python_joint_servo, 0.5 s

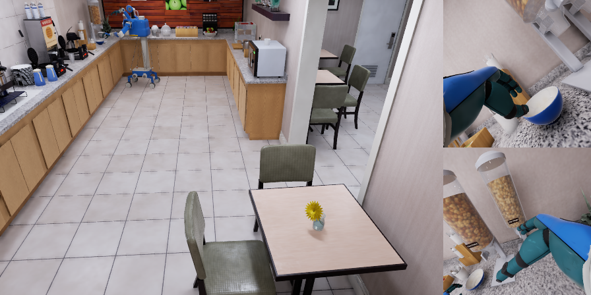R joints 37 65 19 114 -92 79 -104, 525 -260 1342, 22 86 -47, 97 -25 1, 96, tips 15 -12 123, 21 106 124, 4 106 125. L joints 12 69 -36 132 -22 -61 92, 560 276 993, 69 5 -72, -71 -12 -69, 31, tips 15 -24 124, 21 -70 125, 4 -70 125. Torso joints 636. Base. Camera -2046 6166 2000, 5 -87 -49, -100 -7 1
right.servo_j([0.645, 1.139, 0.325, 1.984, -1.600, 1.374, -1.816])
right.gripper.move(0.096)
right.move_thumb(0.015, -0.012, 0.123)
right.move_index(0.021, 0.106, 0.124)
right.move_middle(0.004, 0.106, 0.125)
left.servo_j([0.207, 1.204, -0.630, 2.299, -0.392, -1.067, 1.599])
left.gripper.move(0.031)
left.move_thumb(0.015, -0.024, 0.124)
left.move_index(0.021, -0.070, 0.125)
left.move_middle(0.004, -0.070, 0.125)
torso.move(0.636)
base.move(0.000, 0.000, 0.000)

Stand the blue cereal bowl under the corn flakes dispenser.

right.servo_j([0.644, 1.138, 0.326, 1.984, -1.600, 1.374, -1.816])
left.servo_j([0.219, 1.165, -0.678, 2.260, -0.446, -1.029, 1.558])
left.move_thumb(0.015, -0.023, 0.124)
